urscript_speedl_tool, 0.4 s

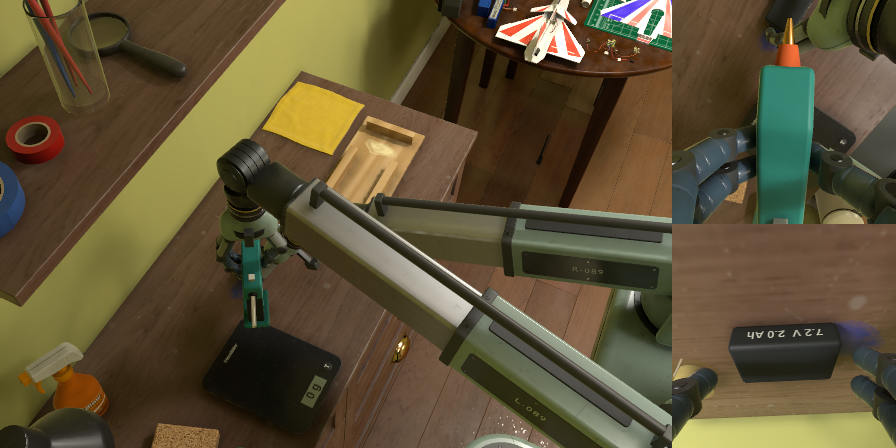R -132 1257 860, -48 85 23, -43 0 -90, 97, tips 0 -57 145, 12 57 147, -12 57 147. L -125 1051 710, -3 100 0, 99 3 10, 25, tips 0 21 144, 12 -21 146, -12 -21 146. Camera 1299, 1 80 60, 100 -2 0

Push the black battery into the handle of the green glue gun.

speedl(in_tool([0.018, 0.001, 0.042, 0.00, 0.00, 0.00]), a=5) # right
rq_move(82) # right
set_thumb([0.000, 0.008, 0.000]) # right
set_index([0.000, -0.015, 0.000]) # right
set_middle([0.000, -0.015, 0.000]) # right
speedl(in_tool([0.000, 0.000, 0.000, 0.00, 0.00, 0.00]), a=5) # left
rq_move(234) # left
set_thumb([0.000, 0.000, 0.000]) # left
set_index([0.000, 0.000, 0.000]) # left
set_middle([0.000, 0.000, 0.000]) # left
